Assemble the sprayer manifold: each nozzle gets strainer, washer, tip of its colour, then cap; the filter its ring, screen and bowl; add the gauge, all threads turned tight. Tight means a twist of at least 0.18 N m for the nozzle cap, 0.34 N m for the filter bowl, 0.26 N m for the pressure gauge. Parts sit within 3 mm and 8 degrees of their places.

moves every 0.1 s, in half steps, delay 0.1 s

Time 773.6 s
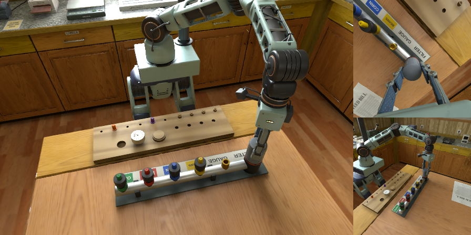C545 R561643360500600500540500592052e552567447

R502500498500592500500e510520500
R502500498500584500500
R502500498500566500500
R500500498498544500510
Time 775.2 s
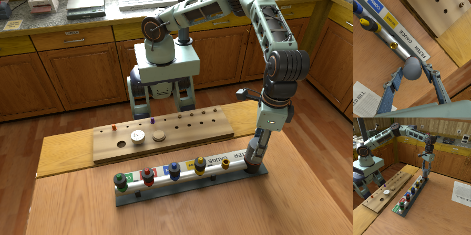C545 R561643360500600500518500598062e552567447

R500500500500400498500e486480498
R500500502500400500500
R500500500500398500500
R500498500500398500500e485482492
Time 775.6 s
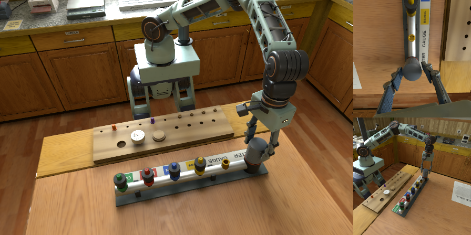C545 R561643360500600500445500584062e549562446

R500498498500400500500
R502500500500402500500
R500500500500406500500e485486494
R500500500500416500500
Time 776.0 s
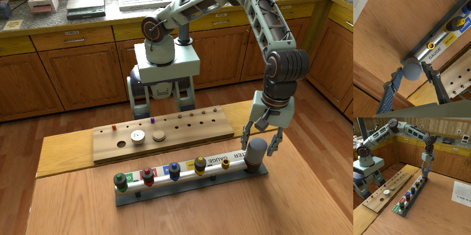C545 R561643360501600500403501522062e545558445

R500500502500436500500
R498500500500456500484
R500500500500478500500
hold
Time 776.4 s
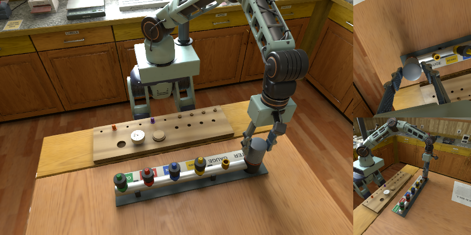C545 R561643360501600500402501479056e542556444

hold
hold
R500500500500500502492
hold
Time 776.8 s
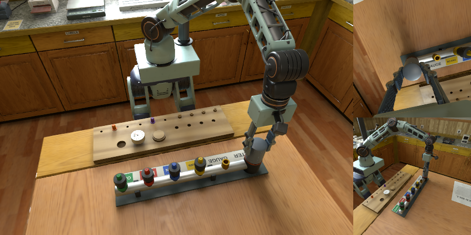C545 R561643360501600500402501478051e542555444

hold
R500500500500528500500
R500500500500558500500
R500500500500578500500e521518507
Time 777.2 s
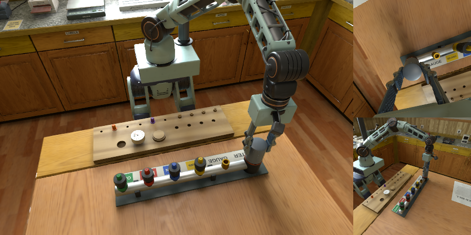C545 R561643360501600500400501493051e542556444

R500500500500594500500
R500500500500600500500
R500500500500600500500
R500500500500600500500e519522505
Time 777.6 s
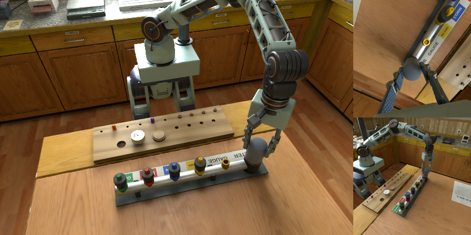C545 R561643360501600500419501559051e546559445

R500500500500600502500
R500500500500600502500
R500500500500602502500
R500500500500600502500e517524504
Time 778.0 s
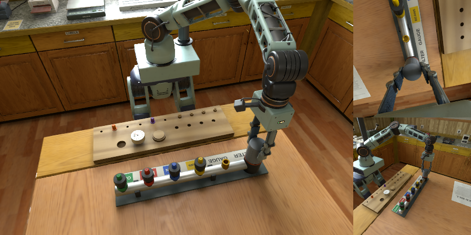C545 R561643360501600500483500599051e550563446

R500500500500600500500
R500500500500602500500
R500500500500600500500e512522500
R500500498500596500500
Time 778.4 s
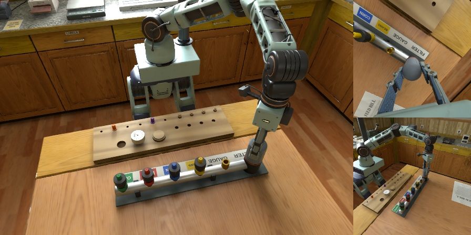C545 R561643360501600500556499583051e553568447

R500500498500586500500
R500500498500564500500
R500500498500542500514
R500500498500522500500
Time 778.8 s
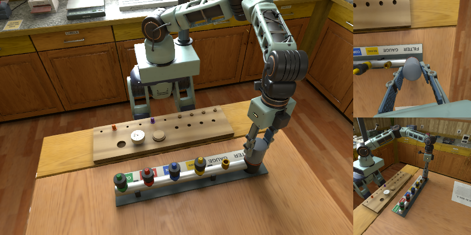C545 R561643360501600500592499539051e555571447

hold
hold
R500502502500494500500
R500502502500470500500e502502500
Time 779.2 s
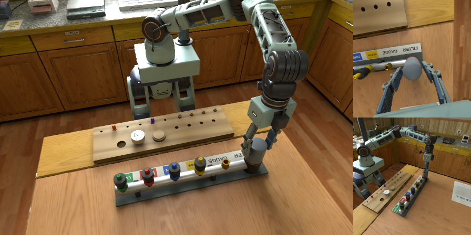C545 R561643360501600500594499534065e555571447

R500502500500440500500
R500506500500412500500
R500506500500394500500e490482498
R500506500500388500500
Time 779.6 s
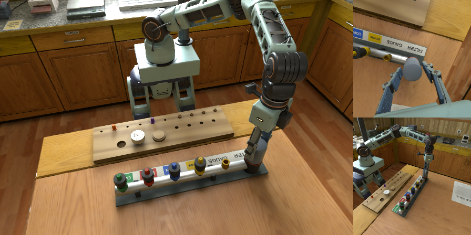C545 R561644360501600500565499576065e554570447

R500506500500386500500e489484496
R500504500500388500500
R500506500500388500500
R500506500500386500500e485480494
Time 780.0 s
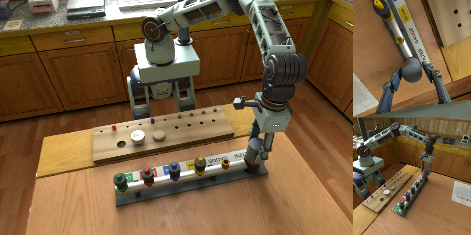C545 R561645360501600500484500599065e551566446

R500506500500388500500
R500506500500386500500e485484494
R500504500500388500500
R500506500500388500500
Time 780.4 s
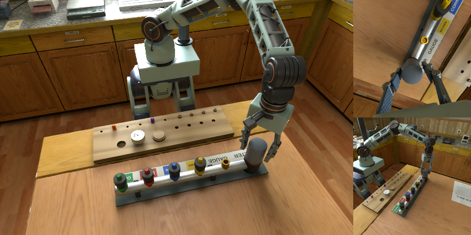C545 R561647360501600500414500551065e548562445

R500506500500388500500e482482491
R500506500500390500500
R500506500500388500500
R498504500500386500500e480486489
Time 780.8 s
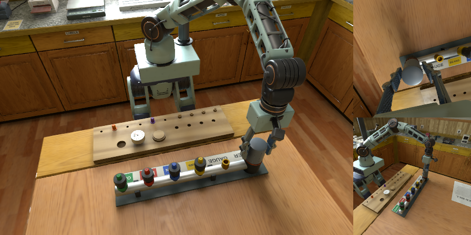C545 R561648360501600500405501469065e543557443

R500506500500386500500
R502506500500388500500
R500506500500388500500e480488487
R500506500500386500500
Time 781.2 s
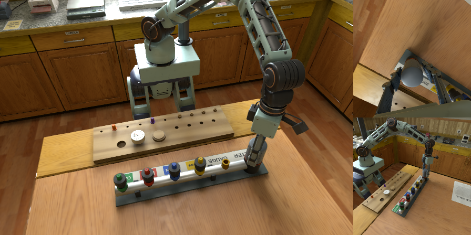C545 R561649360501600500463500407065e538554441

R500506500500388500500
R498504500500390500500e480490487
R500506500500390500500
R502508500500388500500
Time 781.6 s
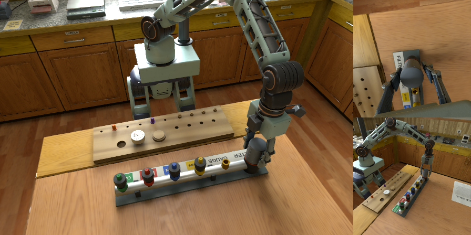C545 R561650360500600500546500411065e534551438

R500506500500388500500e478492487
R498504500500394500500
R500504500500404500500
R500504500500426500500
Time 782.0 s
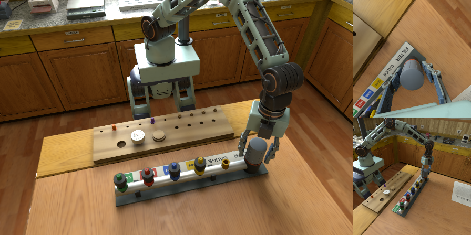C545 R561652360500600500596500474065e529550435

R500502500500450500500
R500500500500476500500
hold
hold
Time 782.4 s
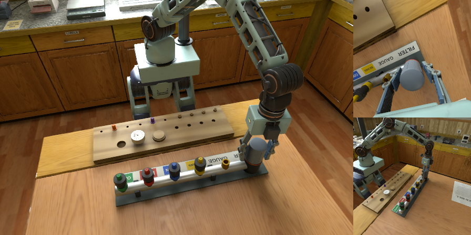C545 R561652360500600500600500506065e526549433

R500500500500502500494
hold
hold
hold
R500500500500500500487
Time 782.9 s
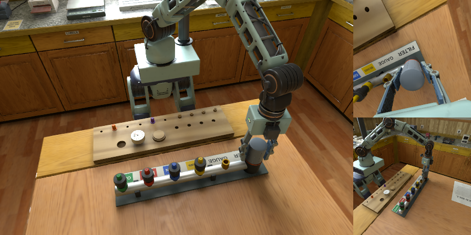C545 R561652360500600500600500505059e526549433

hold
hold
hold
hold
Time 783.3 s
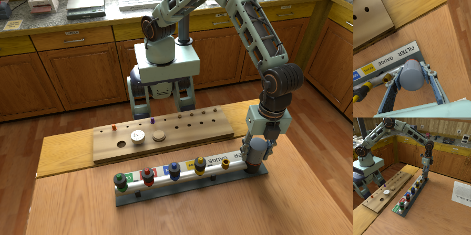C545 R561652360500600500600500505052e526549433

R500500500500508500491
R500500500500514500500e509504505
R500502500500518500500
R500502500500518500500
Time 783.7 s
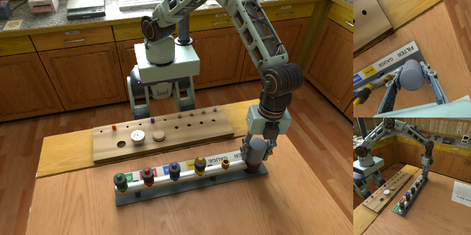C545 R561652360500600500600500498051e527550433

R500502500500518500500
R500502500500518500500
R500502500500518500500
R500500500500518500500
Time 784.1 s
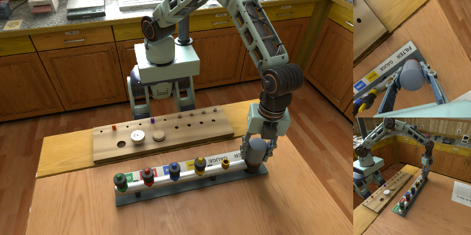C545 R561652360500600500599500484051e528550434

R500502500500518500500
R500502500500518500500
R500502500500518500500
R500502500500518500500
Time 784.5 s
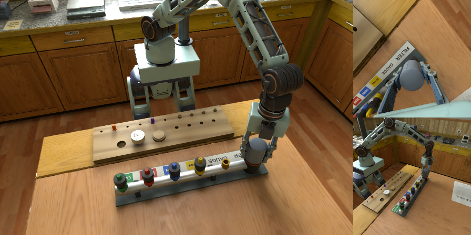C545 R561652360500600500595500470051e528550434

R500500500500518500500
R500500500500518500500
R500500500500518500500
R500500500500518500500
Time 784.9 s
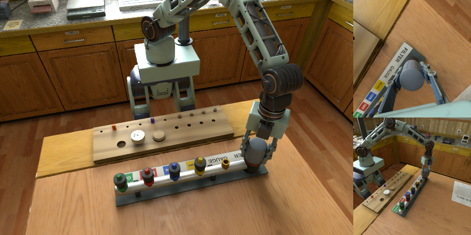C545 R561652360500600500590500457051e529550435

R500500500500518500500
R500500500500518500500
R500500500500518500500
R500500500500518500500e511502504
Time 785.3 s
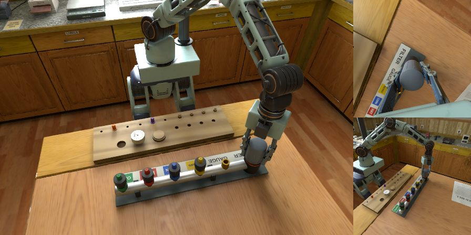C545 R561652360500600500583500445051e530551435

R500500500500518500500
R500500500500518500500
R500500500500518500500
R500500500500518500500
